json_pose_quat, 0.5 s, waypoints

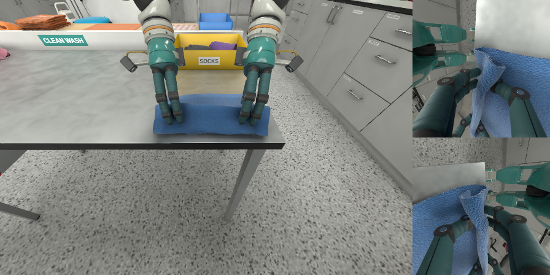R 430 -88 834, -59 15 -80, -80 5 60, 4, tips 0 -11 144, 12 11 147, -12 11 147. L 435 70 832, -59 -15 -79, 79 6 -61, 5, tips 0 13 145, 12 -9 147, -12 -10 147. Base. Head 0 48. Camera 187 0 1036, 67 0 -74, 0 -100 0
{"right": {"position": [0.430, -0.088, 0.834], "rotation": [0.178, 0.637, -0.702, -0.264], "gripper": 0.004, "thumb": [0.000, -0.011, 0.144], "index": [0.012, 0.011, 0.147], "middle": [-0.012, 0.011, 0.147]}, "left": {"position": [0.435, 0.070, 0.832], "rotation": [0.180, -0.632, -0.704, 0.269], "gripper": 0.005, "thumb": [0.000, 0.013, 0.145], "index": [0.012, -0.009, 0.147], "middle": [-0.012, -0.010, 0.147]}, "base": [0.000, 0.000, 0.000], "head": [0.000, 0.836]}

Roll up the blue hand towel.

{"right": {"position": [0.454, -0.088, 0.833], "rotation": [0.000, 0.699, -0.711, -0.071], "gripper": 0.035, "thumb": [0.000, -0.025, 0.145], "index": [0.012, 0.024, 0.146], "middle": [-0.012, 0.024, 0.146]}, "left": {"position": [0.456, 0.070, 0.832], "rotation": [0.001, -0.696, -0.713, 0.080], "gripper": 0.035, "thumb": [0.000, 0.026, 0.145], "index": [0.012, -0.025, 0.146], "middle": [-0.012, -0.025, 0.146]}, "head": [-0.001, 0.836]}
